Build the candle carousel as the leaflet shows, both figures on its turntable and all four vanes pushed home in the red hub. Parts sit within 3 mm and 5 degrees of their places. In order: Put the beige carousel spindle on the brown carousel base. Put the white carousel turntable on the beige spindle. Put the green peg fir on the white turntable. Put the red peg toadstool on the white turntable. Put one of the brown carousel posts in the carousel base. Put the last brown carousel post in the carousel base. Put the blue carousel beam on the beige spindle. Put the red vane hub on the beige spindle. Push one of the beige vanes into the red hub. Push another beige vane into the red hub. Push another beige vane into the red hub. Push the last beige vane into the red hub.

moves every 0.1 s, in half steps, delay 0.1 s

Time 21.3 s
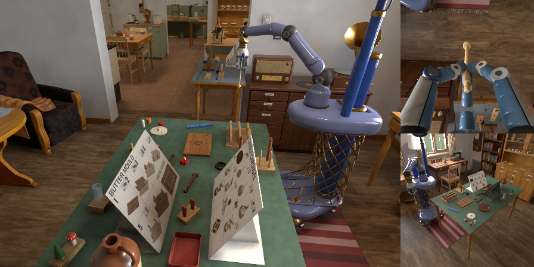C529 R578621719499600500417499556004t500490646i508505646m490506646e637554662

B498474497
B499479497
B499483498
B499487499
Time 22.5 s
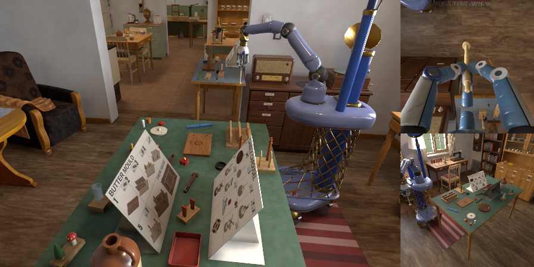C529 R581621734499600500418499557004t500490646i508505647m490506646e641551676

hold
hold
hold
B500499502
B500496506
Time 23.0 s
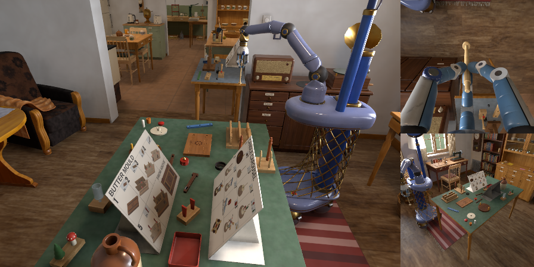C529 R581621735499600500418499557004t500490646i508505647m490506646e641551676

B500493512
B500488519
B500484527
B500481533
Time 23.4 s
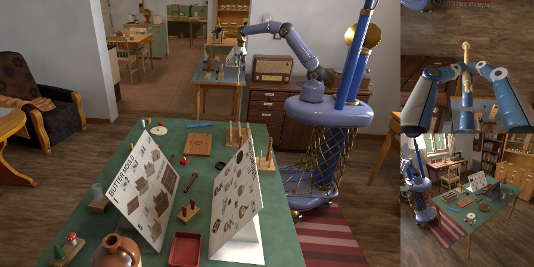C529 R575623735500600499415500553004t500490646i508505647m490506646e641550677

R512490477 B500476538
B500471544
B500467549
B500465555
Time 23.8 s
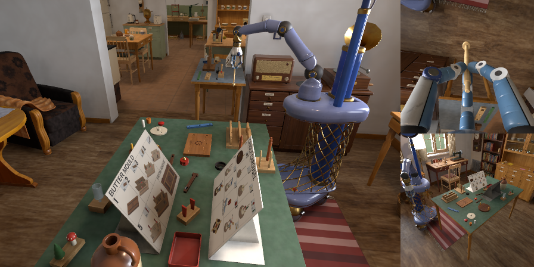C529 R566621727499600500409499542004t500490646i508505647m490506646e639548677

Ri486493491m513493493 B501463560
B501460565
R504502497 B501458569
B500456573
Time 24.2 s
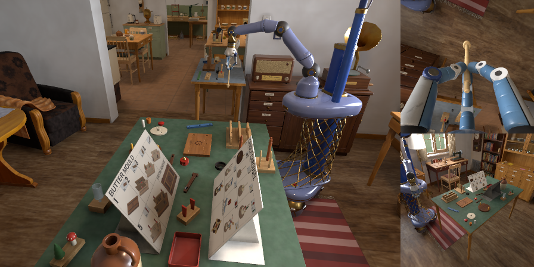C529 R557619717498600500403498524004t500490646i508505646m490506646e632549681

B503454576
R484512492 B503453578
B502452580
B502451582
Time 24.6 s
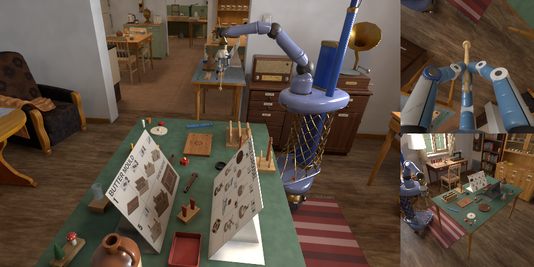C529 R539621699499600500400499501004t500490646i508505646m490506647e620552683

B503450583
B502450583
B502450583
B502450582
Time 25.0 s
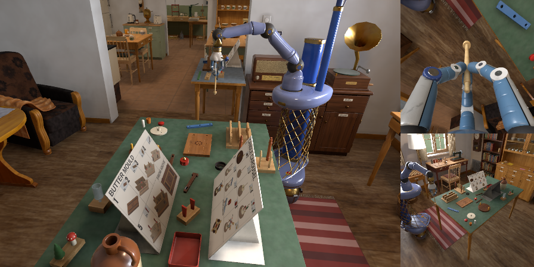C529 R528621677499600499403499475004t500490646i508505646m490506647e611552682

B502452580
R500502496 B502453579
B502454577
B502456574
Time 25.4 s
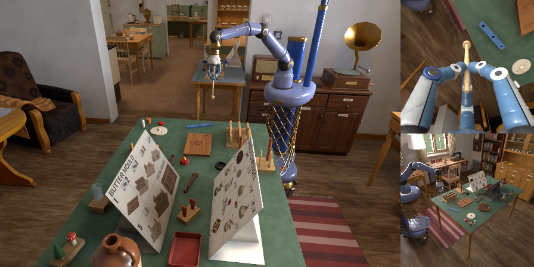C529 R523621654499600499412499452004t500490646i508505646m490506647e602553680

B503459569
B502461566
B500462561
B500465556
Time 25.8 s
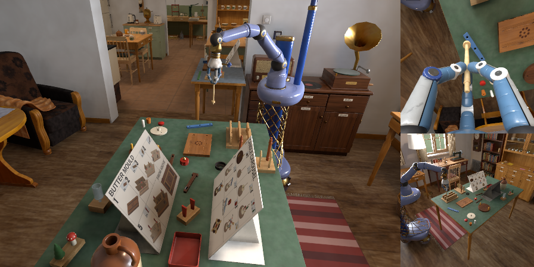C529 R523621635500600499424499435004t500490646i508505646m490506647e593553677

B501469552
B500473546
B500476540
B500479534
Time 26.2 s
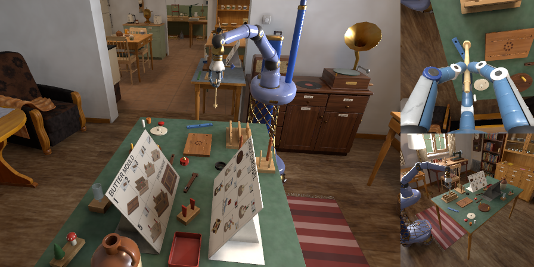C529 R526621620500600499435499424004t500490646i508505646m490506647e588553674

B500483528
B500488521
B500491515
B500495508
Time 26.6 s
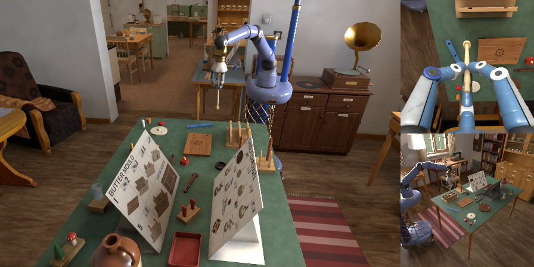C529 R529621613500600499441499419004t500490646i508505646m490506647e586553671

hold
hold
hold
B500498500
